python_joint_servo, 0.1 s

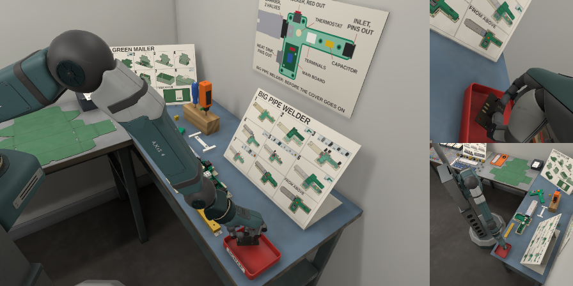R joints 90 58 97 -16 -3, 76 -621 846, -3 -8 -100, 4 -100 8, 9, tips 17 30 107, 18 62 108, 6 45 62. Torso joints 720. Base. Camera -374 -524 1520, 80 0 -61, 1 -100 1
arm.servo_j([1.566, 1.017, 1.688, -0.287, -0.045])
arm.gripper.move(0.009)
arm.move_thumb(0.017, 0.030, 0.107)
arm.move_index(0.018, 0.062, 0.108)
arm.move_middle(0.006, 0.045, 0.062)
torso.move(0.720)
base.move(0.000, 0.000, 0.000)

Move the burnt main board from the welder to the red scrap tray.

arm.servo_j([1.575, 1.073, 1.651, -0.310, -0.047])
arm.gripper.move(0.000)
arm.move_thumb(0.017, 0.036, 0.103)
arm.move_index(0.020, 0.054, 0.105)
base.move(0.000, 0.000, 0.001)
